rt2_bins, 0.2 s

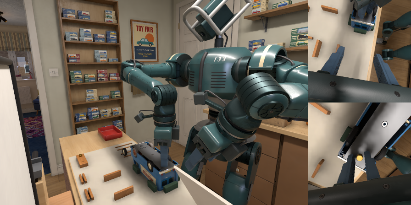R 430 69 96, -1 0 -100, -77 -64 1, 20. L 447 212 166, -6 -57 -82, -99 13 -1, 60. Base. Camera 773 432 390, -63 -75 -21, -76 64 -2

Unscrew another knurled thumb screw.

0 128 128 128 128 128 51 254 128 128 128 128 128 128 115 128 128 128
